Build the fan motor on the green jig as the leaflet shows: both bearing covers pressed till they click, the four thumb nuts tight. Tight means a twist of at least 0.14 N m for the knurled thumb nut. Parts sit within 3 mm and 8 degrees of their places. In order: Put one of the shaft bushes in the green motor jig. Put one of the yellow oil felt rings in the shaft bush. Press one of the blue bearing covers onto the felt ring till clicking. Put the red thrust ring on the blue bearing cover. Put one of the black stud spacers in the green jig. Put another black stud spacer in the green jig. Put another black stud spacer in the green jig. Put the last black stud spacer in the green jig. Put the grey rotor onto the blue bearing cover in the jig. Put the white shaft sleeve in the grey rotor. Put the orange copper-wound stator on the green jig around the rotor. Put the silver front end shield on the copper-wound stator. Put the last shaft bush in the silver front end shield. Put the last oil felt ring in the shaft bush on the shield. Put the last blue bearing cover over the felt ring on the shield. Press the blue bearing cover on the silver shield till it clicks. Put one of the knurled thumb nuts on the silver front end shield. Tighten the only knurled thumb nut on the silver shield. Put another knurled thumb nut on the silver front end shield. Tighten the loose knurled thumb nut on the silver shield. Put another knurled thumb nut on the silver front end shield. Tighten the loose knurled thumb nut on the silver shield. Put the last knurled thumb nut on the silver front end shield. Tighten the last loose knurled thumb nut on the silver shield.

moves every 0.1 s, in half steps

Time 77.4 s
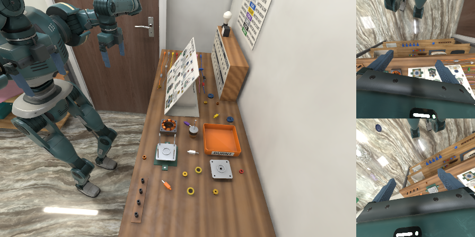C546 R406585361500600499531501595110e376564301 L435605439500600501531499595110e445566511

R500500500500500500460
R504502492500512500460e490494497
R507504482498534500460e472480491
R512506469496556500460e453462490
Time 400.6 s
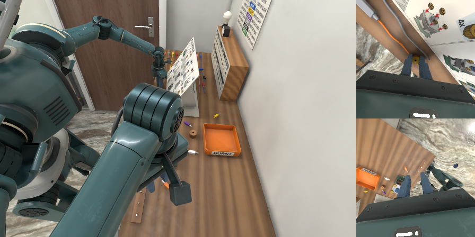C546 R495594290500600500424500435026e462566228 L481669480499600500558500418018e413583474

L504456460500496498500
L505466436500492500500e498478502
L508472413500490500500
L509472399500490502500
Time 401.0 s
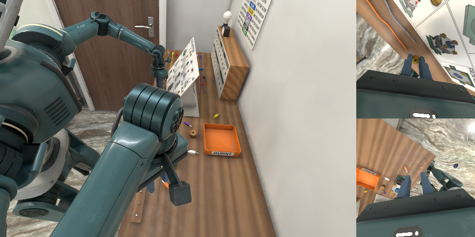C546 R495594289500600500424500435026e462567228 L482660465500600500562500422018e412579474

L506474394498490502500
L506474394498490500500
L506476394498490500500
L508474393500490500500
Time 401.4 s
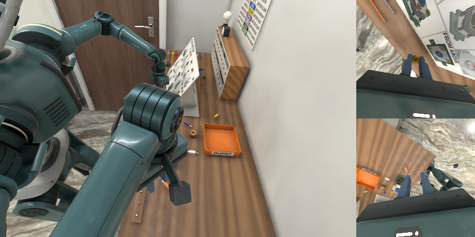C546 R495594289500600500424500435026e463566228 L484655442500600500568500427018e418577472

L508474393500490500500e549484477
L508474393498490500500
L506474394498490502500
L506474394500490502500
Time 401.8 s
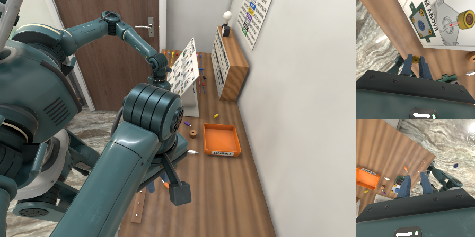C546 R495594289500600500424500435026e463566228 L486649419500600500573500432018e429575467

L508474393500490500500
L508474393498490500500
L506474394498490500500
L506474394500490500500e563482437
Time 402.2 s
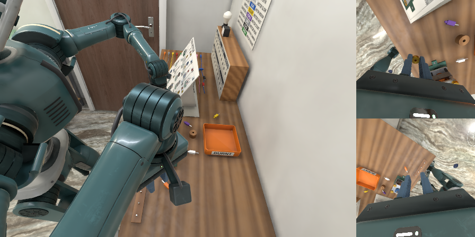C546 R495594289500600500424500435026e463566228 L487644399500600500578500437018e442573457

L508474393500490500500e559482435
L509474395498490500500e555486431
L507476396498490500500
L507476398500492500500
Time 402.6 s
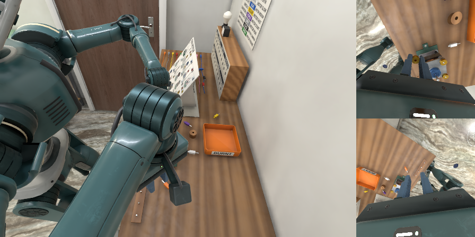C546 R495594290500600500424500435026e462566228 L489638374500600500583500444018e455569441

L506480416500492500500
L505484440
L502492468498496500500
hold
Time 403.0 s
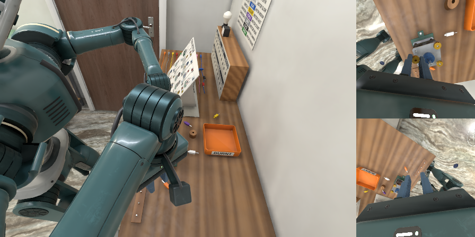C546 R495594289500600500424500435026e462566228 L490635363500600500585500447018e460568430

L500500500
hold
hold
L502500506
L503500512
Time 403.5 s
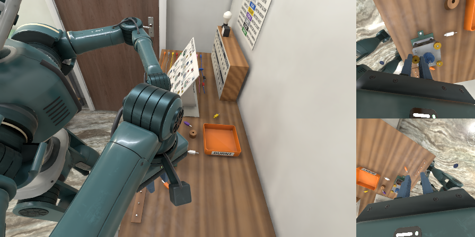C546 R495594289500600500424500435026e462566228 L490635363500600500585500447018e460568431

L503500510
hold
hold
hold
L500512498
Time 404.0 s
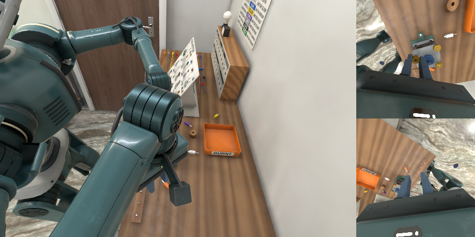C546 R495594289500600500424500435026e462566228 L491635364500600500585500447018e460568432

L500524498
L500528498
L500524500
L500518500
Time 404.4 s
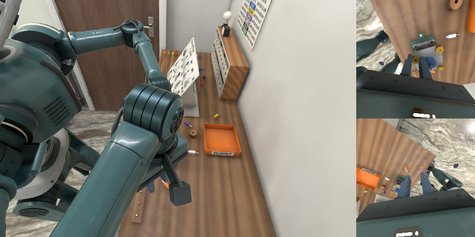C546 R495594289500600500424500435026e462566228 L491641364500600500585500447018e460571431

L500514500
L500512500
L500514500
hold
